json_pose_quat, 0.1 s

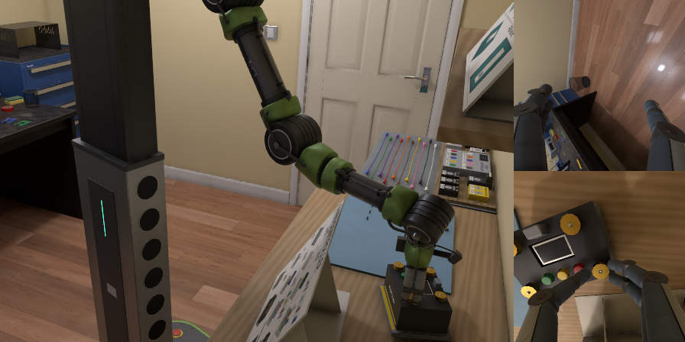R 125 -736 956, -1 -1 -100, -91 -41 1, 24, tips 0 -21 144, 12 20 146, -12 21 146. L 216 646 918, 54 41 -74, -62 -40 -67, 126, tips 0 75 145, 12 -74 147, -12 -74 147. Base. Camera -751 -1027 1620, 69 59 -41, 66 -75 3
{"right": {"position": [0.125, -0.736, 0.956], "rotation": [0.004, 0.838, -0.545, 0.000], "gripper": 0.024, "thumb": [0.000, -0.021, 0.144], "index": [0.012, 0.020, 0.146], "middle": [-0.012, 0.021, 0.146]}, "left": {"position": [0.216, 0.646, 0.918], "rotation": [0.329, -0.822, 0.439, -0.151], "gripper": 0.126, "thumb": [0.000, 0.075, 0.145], "index": [0.012, -0.074, 0.147], "middle": [-0.012, -0.074, 0.147]}, "base": [0.000, 0.000, 0.000]}

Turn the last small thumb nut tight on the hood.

{"right": {"position": [0.125, -0.735, 0.955], "rotation": [0.001, 0.942, -0.336, -0.003], "gripper": 0.019, "thumb": [0.000, -0.019, 0.145], "index": [0.012, 0.017, 0.146], "middle": [-0.012, 0.017, 0.147]}, "left": {"rotation": [0.329, -0.822, 0.439, -0.150]}}
